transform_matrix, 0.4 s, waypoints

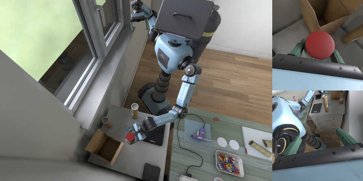R 148 -306 470, 28 77 -57, 91 -41 -12, 110. L 623 377 154, 71 -7 -70, -11 -99 -1, 70. Camera 676 542 1094, -27 -45 -85, -87 50 1
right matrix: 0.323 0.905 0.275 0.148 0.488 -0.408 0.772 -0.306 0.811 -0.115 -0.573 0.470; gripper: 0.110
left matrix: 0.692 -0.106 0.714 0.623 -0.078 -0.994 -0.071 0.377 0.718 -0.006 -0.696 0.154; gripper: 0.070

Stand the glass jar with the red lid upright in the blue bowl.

right matrix: 0.323 0.905 0.276 0.147 0.487 -0.409 0.772 -0.306 0.811 -0.115 -0.573 0.470
left matrix: 0.691 -0.114 0.714 0.588 -0.084 -0.993 -0.078 0.329 0.718 -0.006 -0.696 0.146; gripper: 0.060
